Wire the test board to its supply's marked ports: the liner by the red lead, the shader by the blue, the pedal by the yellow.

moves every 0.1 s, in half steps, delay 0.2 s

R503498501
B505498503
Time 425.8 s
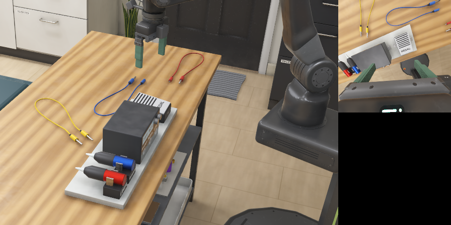C532 R495682617500600500555500584110e582591622

B517494510
B532490518
B541487523
B540487522
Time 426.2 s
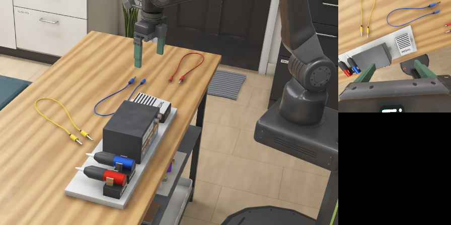C532 R492681618500600500553500585110e578591626

B529490516
B513495508
hold
hold
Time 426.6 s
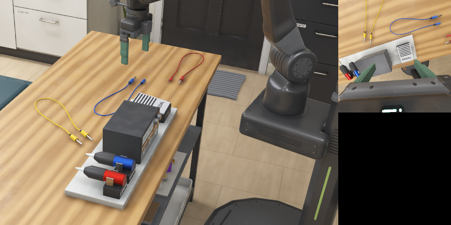C532 R483682622501600500549500587110e569591633

hold
hold
hold
hold
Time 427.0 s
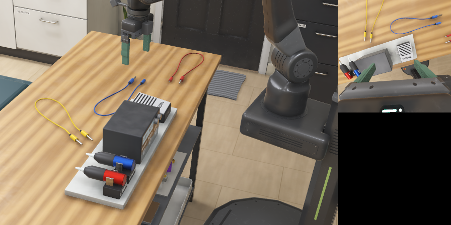C532 R484682621500600500549500587110e570591633

hold
R511504519501488502496
R521512541500476504487
R534518566502462508500
R540522581503452510478
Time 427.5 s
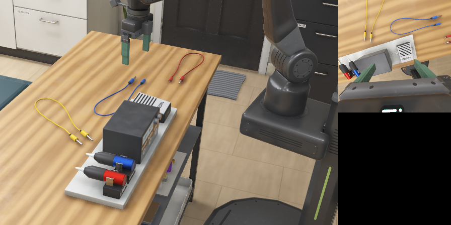C532 R485683624500600501543500590110e572590635

R543526591503446510500
R544528592502444511484
R546528591500444512500
R547528593500444512491
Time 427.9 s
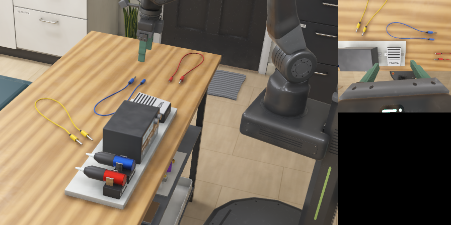C532 R493688641493600500509500600079e580586642

R547528593500444512500
R546528591500444512491
R546528589497444511500
R546528589496442509491
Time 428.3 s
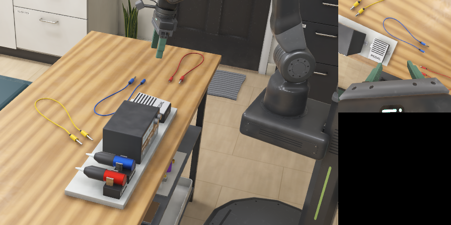C532 R502694660485599494468501595061e586583649

R547528590496442509500
R547528590495442507491
R549532589492444507500
R549538589492444507493
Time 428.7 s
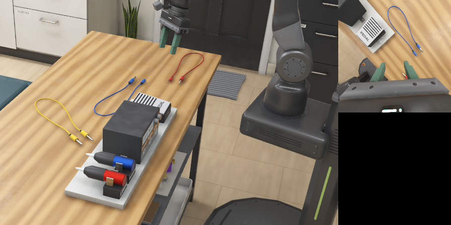C532 R513701682482597482429500570043e585584657

R548552588494446506500
R547568581493450504496
R539580568495462503500
R529586550497474502500
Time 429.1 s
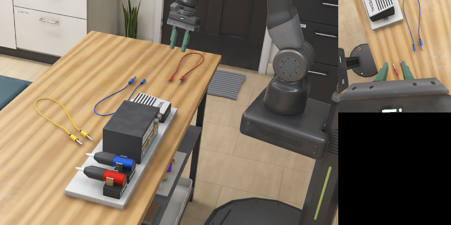C532 R522710698487595471409500542032e576590672

R518572531500486500500
R512552516500494500500
R506526506
R503510501
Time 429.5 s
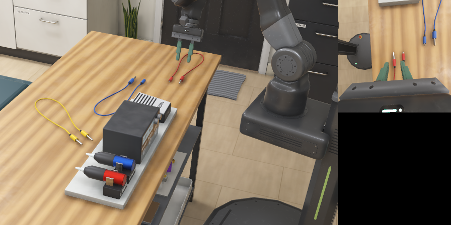C532 R527727708491594466403500526032e567598684

hold
hold
hold
hold
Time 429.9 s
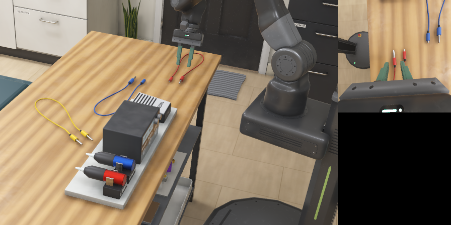C532 R527729709491594466403500526032e566598685

R502496496
hold
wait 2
R501518497502500499497
R501538497502500499496
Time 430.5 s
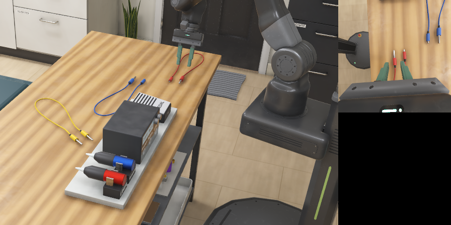C532 R527729708491594467403500526032e566598684

R502552496
R502554499500502500500
R502544499
R502530499
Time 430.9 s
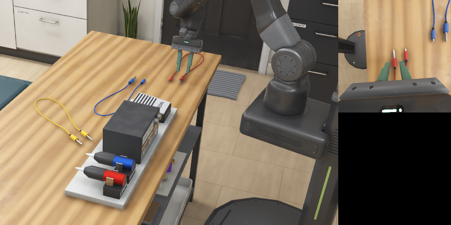C532 R528740708492594467404501526028e560603688

R503514498
R501504497
hold
R502500499500500500472
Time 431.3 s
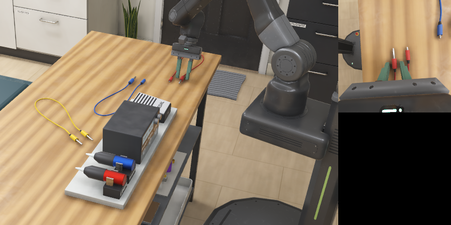C532 R528743708491594467404500526028e558606690

hold
R502498499
hold
hold
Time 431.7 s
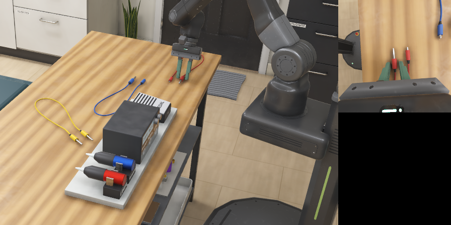C532 R528743708491594467404500526013e558606690

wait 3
R500476493
R501450486501500502500
R503424466501502502500
R506416446500506500500
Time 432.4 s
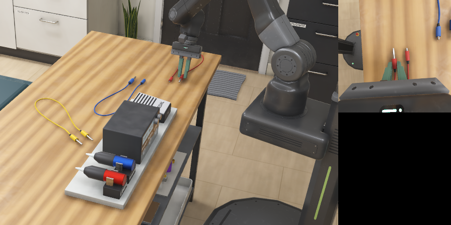C532 R527738707491594467404500526012e561602687

R511428420500510500500
R517452398500514500500
R518472383500518500500
R513482379497518499500
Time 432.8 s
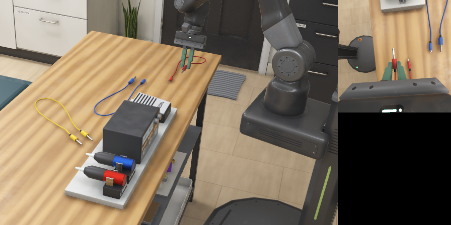C532 R530724691488594469406499533012e573591672

R506488379497518499500
R500494380498520501500
R493502379498526501500
R488506380498532501500
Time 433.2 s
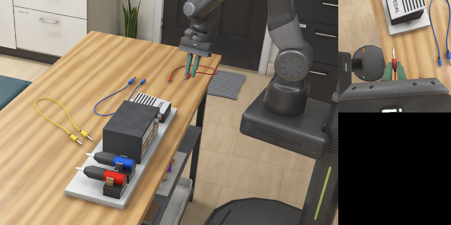C532 R531721665484594471411500546012e581586657

R487508381500542500500
R490506386498548501500
R493506405498546501500
R494504425498540501500
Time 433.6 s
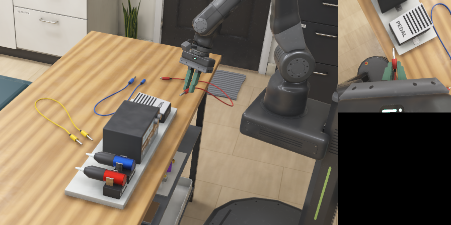C532 R529723638476594477431500573012e584584645

R495504436498538501500
R496504449498530501500
R498502460498524501500
R498502469500520500500
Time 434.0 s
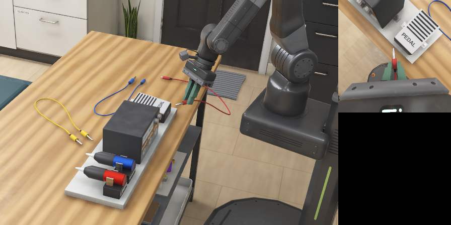C532 R528724625471594484451500587012e584585635

R499500470500518500500
R500502472498518501500
R499502470498520501500
R501502469498520501500
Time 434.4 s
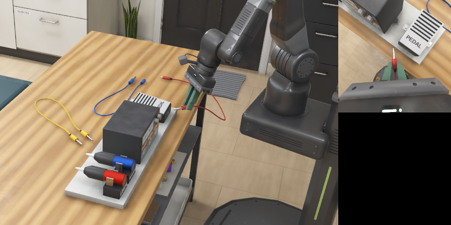C532 R527725620469594488462499592012e584586631

R501502465498520501500e484506493
R503504466498522501500e485506490
R502504464498524501500
R499502466498522501500
